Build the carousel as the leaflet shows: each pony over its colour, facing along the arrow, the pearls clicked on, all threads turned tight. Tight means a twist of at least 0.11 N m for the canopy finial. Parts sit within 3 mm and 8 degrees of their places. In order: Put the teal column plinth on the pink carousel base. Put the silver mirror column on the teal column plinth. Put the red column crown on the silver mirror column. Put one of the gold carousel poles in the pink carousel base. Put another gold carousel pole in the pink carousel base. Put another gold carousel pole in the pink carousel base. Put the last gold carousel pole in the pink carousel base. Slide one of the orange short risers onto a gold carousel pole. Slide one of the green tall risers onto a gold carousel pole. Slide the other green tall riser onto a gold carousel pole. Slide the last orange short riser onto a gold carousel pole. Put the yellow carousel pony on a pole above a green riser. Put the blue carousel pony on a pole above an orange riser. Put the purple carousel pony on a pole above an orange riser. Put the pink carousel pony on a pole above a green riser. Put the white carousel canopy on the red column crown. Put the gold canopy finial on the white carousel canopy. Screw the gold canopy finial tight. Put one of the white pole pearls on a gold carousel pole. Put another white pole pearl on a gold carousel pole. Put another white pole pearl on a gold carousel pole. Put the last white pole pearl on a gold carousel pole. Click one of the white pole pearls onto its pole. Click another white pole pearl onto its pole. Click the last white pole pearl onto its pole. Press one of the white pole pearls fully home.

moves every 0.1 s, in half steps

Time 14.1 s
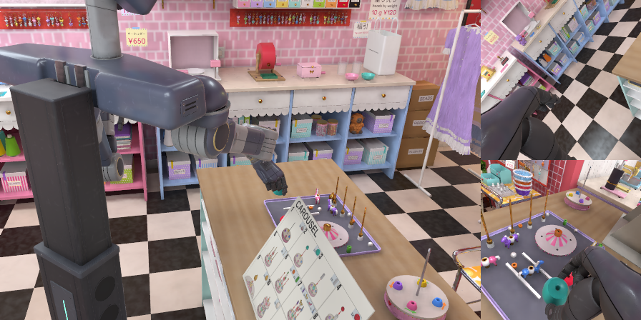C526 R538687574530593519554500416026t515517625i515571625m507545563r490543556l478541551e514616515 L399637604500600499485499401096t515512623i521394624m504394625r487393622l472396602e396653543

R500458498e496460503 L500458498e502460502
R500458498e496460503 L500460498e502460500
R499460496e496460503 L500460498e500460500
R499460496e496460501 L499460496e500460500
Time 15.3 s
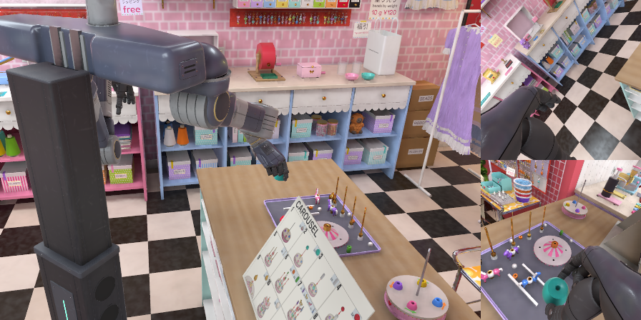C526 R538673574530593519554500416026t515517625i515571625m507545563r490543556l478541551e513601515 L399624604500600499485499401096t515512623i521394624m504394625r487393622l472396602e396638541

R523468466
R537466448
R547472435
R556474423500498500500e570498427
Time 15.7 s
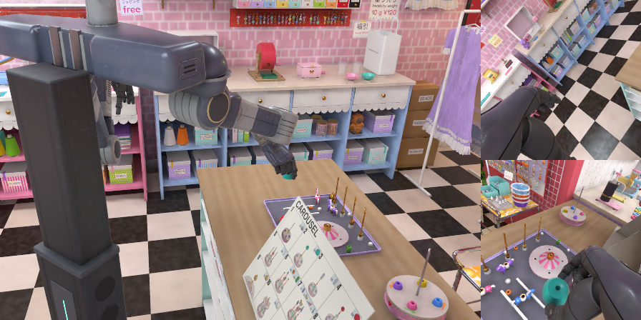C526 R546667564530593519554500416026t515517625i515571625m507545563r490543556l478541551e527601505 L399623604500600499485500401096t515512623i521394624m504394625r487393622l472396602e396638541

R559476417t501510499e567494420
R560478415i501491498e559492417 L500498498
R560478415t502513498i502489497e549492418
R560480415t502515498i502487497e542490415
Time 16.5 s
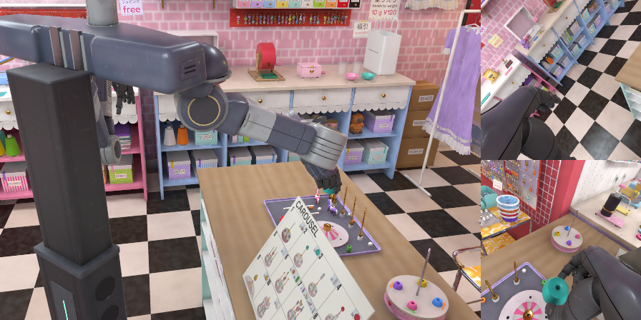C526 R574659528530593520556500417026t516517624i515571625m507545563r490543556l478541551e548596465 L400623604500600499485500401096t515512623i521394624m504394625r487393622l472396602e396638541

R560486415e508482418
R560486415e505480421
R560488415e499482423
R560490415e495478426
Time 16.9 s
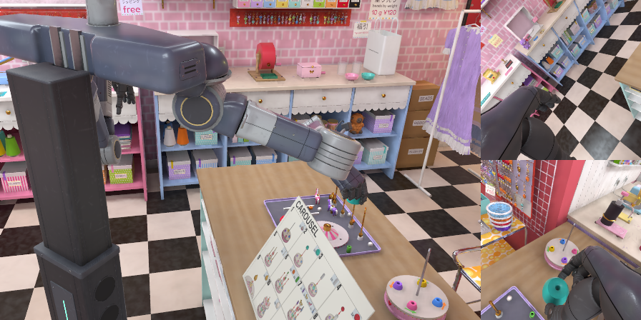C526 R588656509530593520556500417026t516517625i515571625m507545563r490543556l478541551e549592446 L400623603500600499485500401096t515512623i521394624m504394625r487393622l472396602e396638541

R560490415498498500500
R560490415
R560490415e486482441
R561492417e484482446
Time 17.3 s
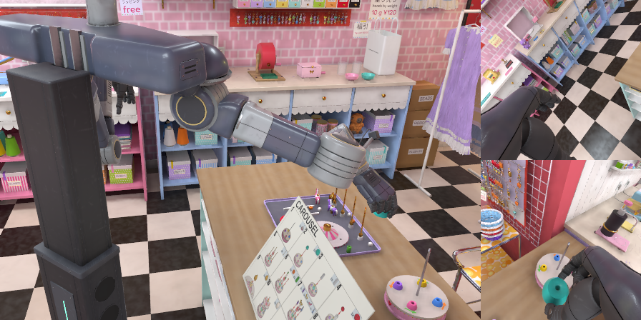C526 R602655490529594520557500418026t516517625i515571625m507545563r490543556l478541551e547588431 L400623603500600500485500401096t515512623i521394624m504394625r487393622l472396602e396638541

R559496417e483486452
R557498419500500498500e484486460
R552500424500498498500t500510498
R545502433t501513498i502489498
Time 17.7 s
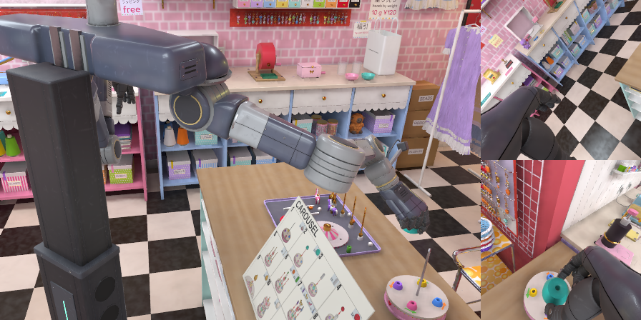C526 R616655472529594520557500418026t516517625i515571625m507545563r490543556l478541551e543585422 L400623603500600500485500401096t515512623i521394624m504394625r487393622l472396602e396638541

R538506444t500510498i501491498
R528514458t500509499e495502493
R518518469
R508510485
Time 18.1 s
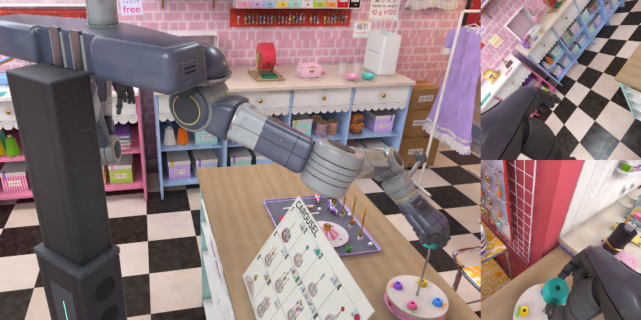C526 R623658462529593520558500418026t515517624i514571625m507545563r490543556l478541551e542586419 L400623603500600500485500401096t515512623i521394624m504394625r487393622l472396602e396638541

R501500496t501509499i502492499
hold
hold
hold
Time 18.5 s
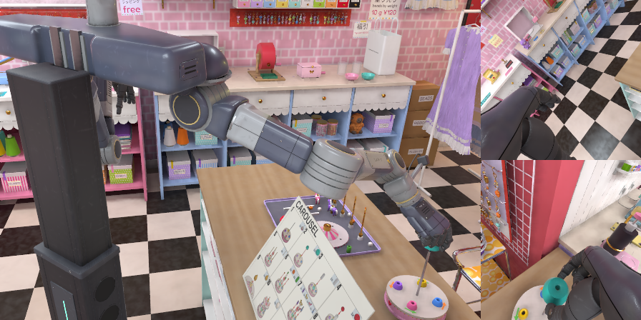C526 R624658462529593520557500418026t515517624i516571625m507545563r490543556l478541551e541586419 L400623603500600500485500401096t515512623i521394624m504394625r487393622l472396602e396638541

hold
R494498501
hold
R494496501
R496496501
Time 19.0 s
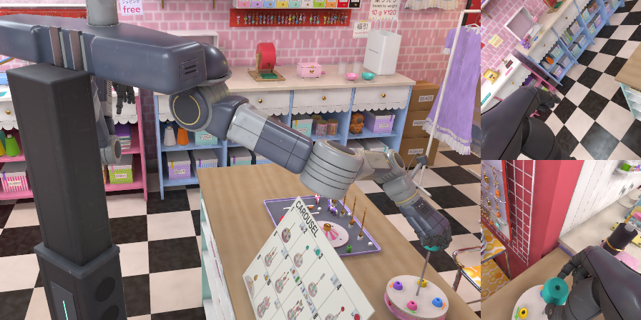C526 R623658462529593520557500418026t515517624i516571625m507545563r490543556l478541551e541587419 L400623603500600500485500401096t515512623i521394624m504394625r487393622l472396602e396638541

hold
hold
R498500498
R497504496
R497504496
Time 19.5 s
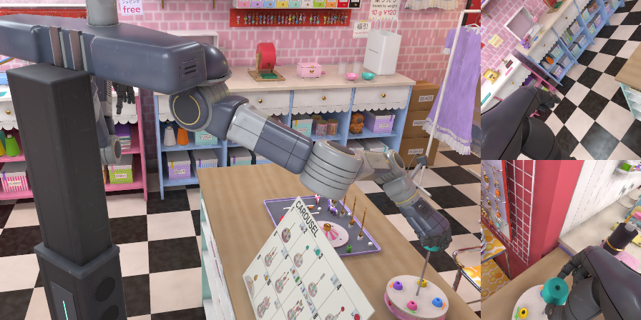C526 R623659462529593520557500418026t515517624i516571625m507545563r490543556l478541551e541587419 L400623603500600500485500401096t515512623i521394624m504394625r487393622l472396602e396638541

R497502496
R496504499
R496504499
R498504498
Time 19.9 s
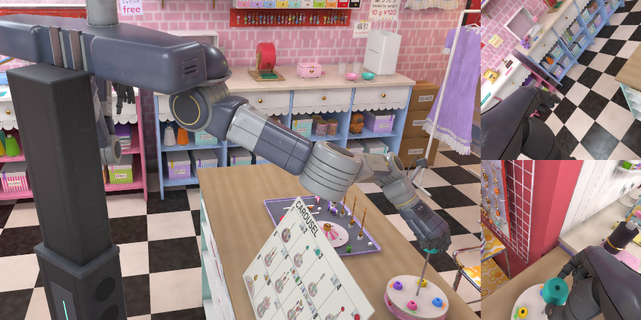C526 R623660462529593520557500418026t515517624i516571625m507545563r490543556l478541551e541588419 L400623603500600500485500401096t515512623i521394624m504394625r487393622l472396602e396638541

R498506498
R496510501t502509499i500491498
R496512501
R498516500
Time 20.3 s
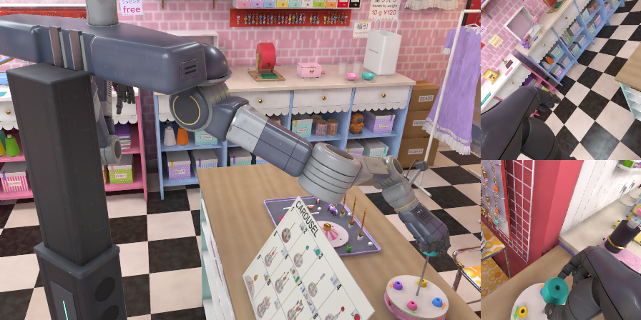C526 R623663462529593520557500418026t516517624i515571625m507545563r490543556l478541551e541589420 L400623603500600500485500401096t515512623i521394624m504394625r487393622l472396602e396638541

R498522500
R496534499e502514512
R496544499e502518516
R498550498e501526518
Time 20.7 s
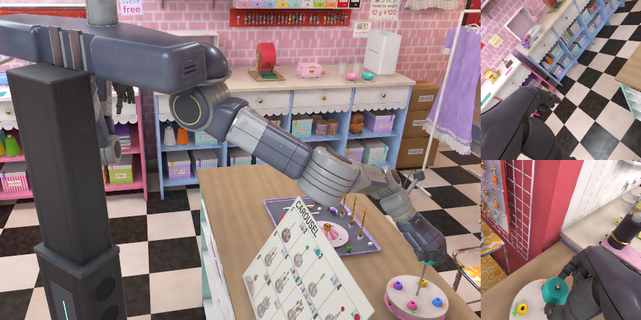C526 R623671462529593520558500418026t517517624i514571625m507545563r490543556l478541551e541593422 L400623603500600500485500401096t515512623i521394624m504394625r487393622l472396602e396638541

R498552500e499528520
R498552500e499528522
R496554499e497528525
R496554499e498530527
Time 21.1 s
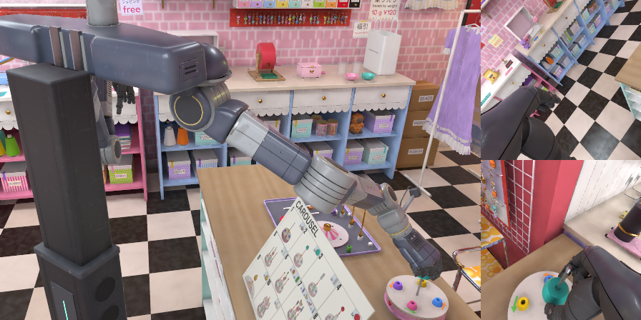C526 R623683462529593520557500418026t517517624i514571625m507545563r490543556l478541551e541599427 L400623603500600500485500401096t515512623i521394624m504394625r487393622l472396602e396638541

R498552498e498530529
R498554500t500510498i502491498e496530531
R496552501t499509499e497528533
R496538499t499510499e498520527
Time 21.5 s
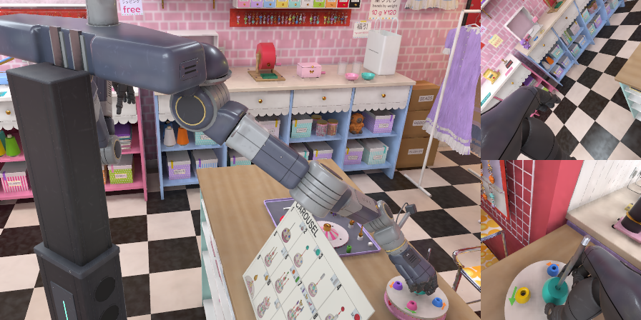C526 R623696462529593520558500418026t516517624i515571625m507545563r490543556l478541551e540606434 L400623603500600500485500401096t515512623i521394624m504394625r487393622l472396602e396638541

R498524498t500512498i501488497
R498512498t501509499i501492499
R496506499
hold
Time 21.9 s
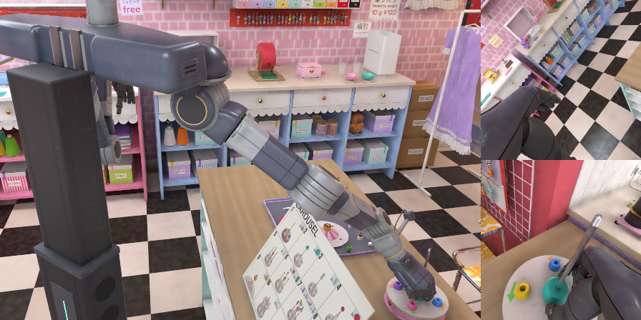C526 R623700462529593520557500418026t515517624i515571625m507545563r490543556l478541551e540608436 L400623603500600500485500401096t515512623i521394624m504394625r487393622l472396602e396638541

R498498500
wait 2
Rt502511498i501489497
Rt502517497i502483495m500500501r500500501
R494498501500502500500t502519496i502481495
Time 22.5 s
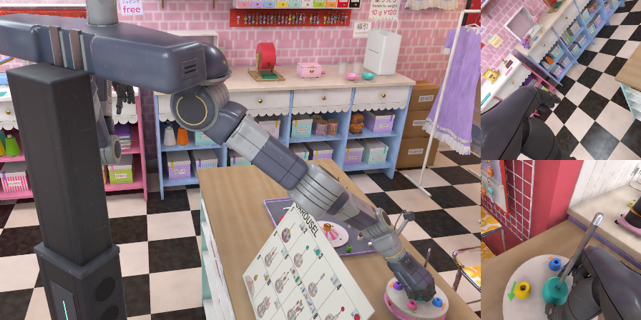C526 R623700462529593520557500418025t516517624i515570625m507545563r490543556l478541551e540608437 L400623603500600500485500401096t515512623i521394624m504394625r487393622l472396602e396638541

R490498503500504500500t501521496i502481495
R485498510502506500500m500500499r500500499
R480498515502508500500t501523495i503476493
R471498520500510500500t501525494i504469490
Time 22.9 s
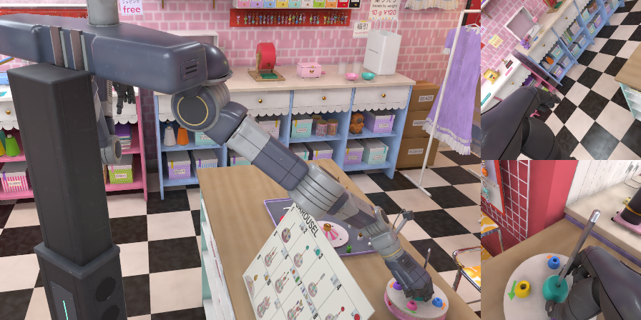C526 R622700463531593519553500415023t517522624i515574626m507545563r490543556l478541551e539608437 L400623603500600500485500401096t515512623i521394624m504394625r487393622l472396602e396638541

R464498527500512500500t501527492i506463487
R455498541502514502500t500528490i507459483
R453498551502518502500t500527490i509455480e504506528
R457496567502520500500t502522489i507467483e508506541
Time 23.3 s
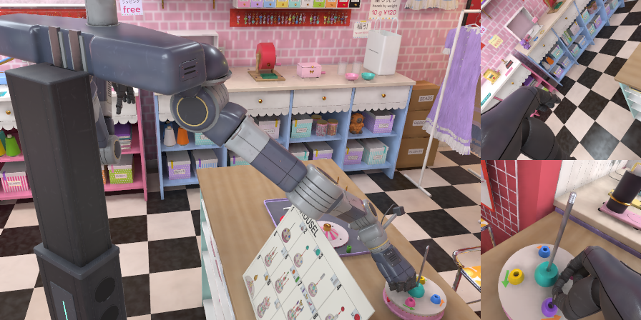C526 R614699468533593515542500409000t518542618i518551620m507545562r490543556l478541551e539610440 L399623603500600500485500401096t515512623i521394624m504394625r487393622l472396602e396638541

R452502559500526500500t501520491i504477488e505512548
R447510564502526502500t497485507i498511505m499499512r500497510l501498509e500516555
R502500498500498500500t497489507i498512504e500500498
Rt498493505
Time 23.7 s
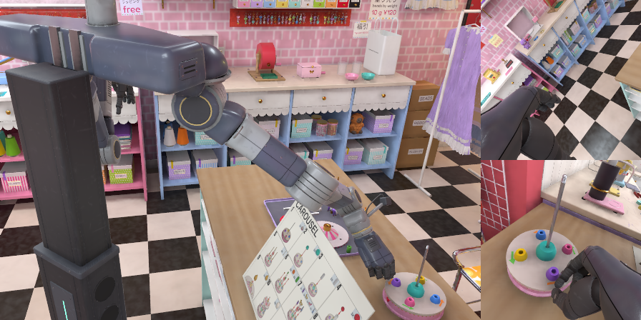C526 R608699476534593510531498405000t516536623i517553622m506543571r490540563l479539558e540611446 L400624604500600499485499401096t515512623i521394624m504394625r487393622l472396602e396638541

Rt499503501l500500502
Rt500506500
Rt500506500
Rt500505500
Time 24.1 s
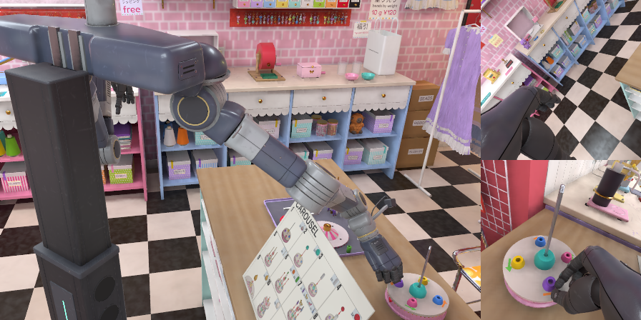C526 R609698474535593510533498406000t515540624i517554622m506544574r490540566l479539560e540610444 L399623604500600500485500401096t515512623i521394624m504394625r487393622l472396602e396638541

Rt501512495i500497499m500500499r500500499l500500499
Rt503526487i503482492m500500497r500500497l500500497
Rt505533480i505474486l501500497
Rt504524488i503482492m500500497r500500497l501501497
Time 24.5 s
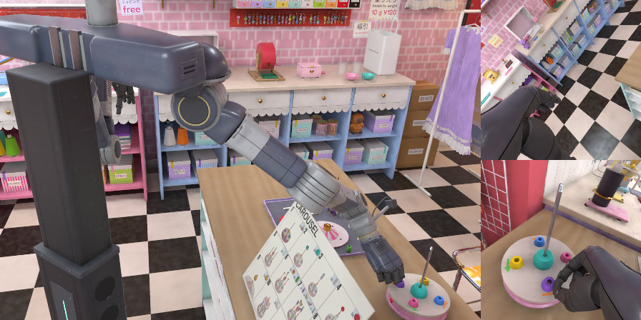C526 R610698473535593510533498406000t514546622i519553622m506544572r490540563l479539557e540610444 L400623604500600499485500401096t515512623i521394624m504394625r487393622l472396602e396638541

Rt500494502i496510504m501500500r500500499l501500500
Rt502496502i499507504m500500503r500500504l500500503
Ri500505503
R499500494t501486500i499512502r500500502
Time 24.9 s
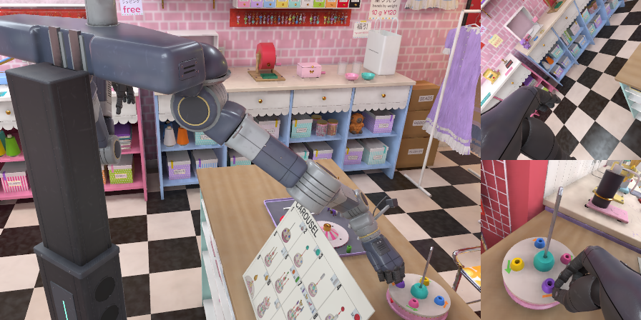C526 R610697473535593510533497406000t514541624i517555625m506544574r490540565l479539559e540610444 L399623604500600500485500401096t515512623i521394624m504394625r487393622l472396602e396638541

R501494492502498498500t501485500i498516501r500500501
R502486488505494493500
R504482483505492493500i499504500
R507482479505492491500i500499500
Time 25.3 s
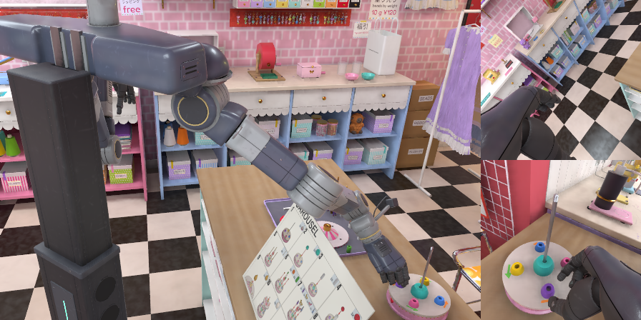C526 R611695471538592514536499407015t515527624i515570626m506544574r490540566l479540559e539609438 L400623603500600500485500401096t515512623i521394624m504394625r487393622l472396602e396638541

R513486478505492491500i500498500
R519492477505492491500
R525496480505492491500t500501500
R530498482505492493500e503492495
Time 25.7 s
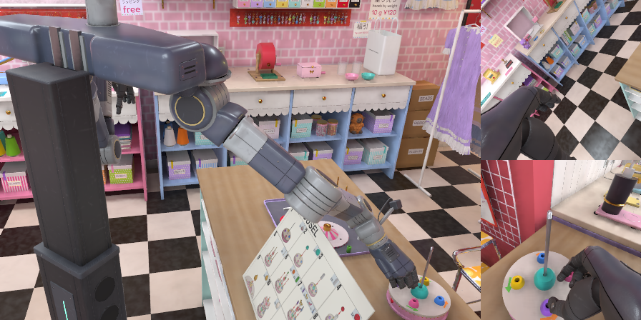C526 R616694466543588519542500409015t515526624i515569626m506544574r490540566l479540559e538608433 L400623603500600500485500401096t515512623i521394624m504394625r487393622l472396602e396638541

R531498488
R530500496
R527500502
R523500503 L496500501
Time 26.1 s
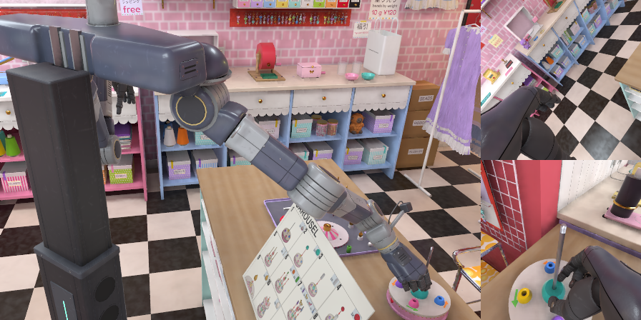C526 R623694465543588521544500410014t515527624i515569626m506544574r490540566l479540559e540607436 L400623603500600500485500401096t515512623i521394624m504394625r487393622l472396602e396638541

R521500505
R515500506
hold
hold
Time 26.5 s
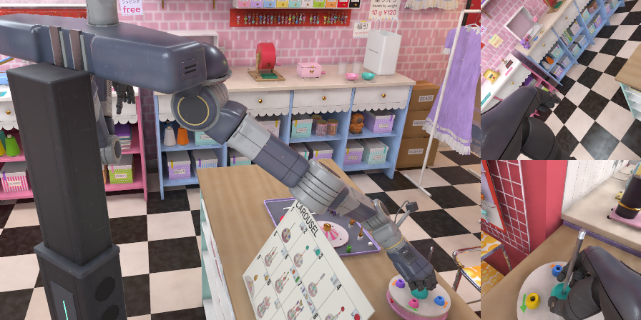C526 R627694466543588521544500410014t515527624i515569626m506544574r490540566l479540559e541608440 L400623604500600500485500401096t515512623i521394624m504394625r487393622l472396602e396638541

hold
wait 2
R500498498
hold
hold
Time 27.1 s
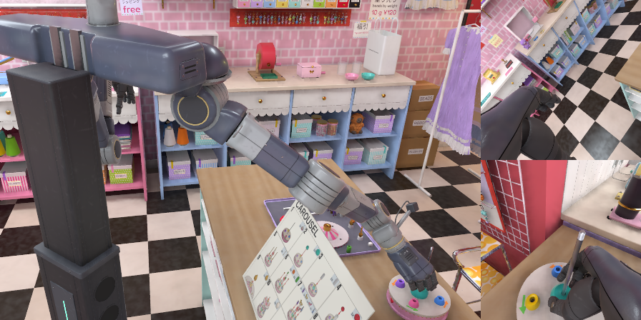C526 R627694466543588521544500410014t515527624i515569626m506544574r490540566l479540559e541608440 L400623604500600500485500401096t515512623i521394624m504394625r487393622l472396602e396638541

Rt500502500i500498500
Rt500504500i500495500
Rt500504500
Rt500504500i500495500
Rt500504500i500495500
